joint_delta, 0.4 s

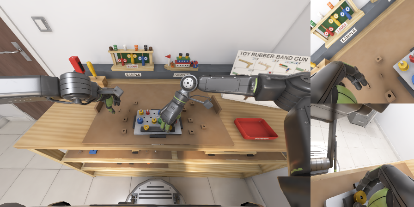R joints 99 35 -108 102 132 -65 -80, 370 -69 51, 1 0 -100, -67 75 -1, 19, tips 15 31 123, 23 65 124, 6 65 125, -10 41 57, -22 41 52. L joints 122 57 -117 131 -113 68 -103, 430 193 127, 0 1 -100, -100 6 0, 34, tips 16 -22 124, 24 -71 125, 6 -71 125, -10 -40 66, -21 -39 59. Torso joints 362. Base. Head 0 46. Camera 103 1 492, 69 0 -72, 0 -100 0

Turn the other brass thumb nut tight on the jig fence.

R620579358670330812974485t504530487i498487496m500482492r499501499l501500500 L499498500498500500499499t500500500i500500500m500500500l499500500 B500500500
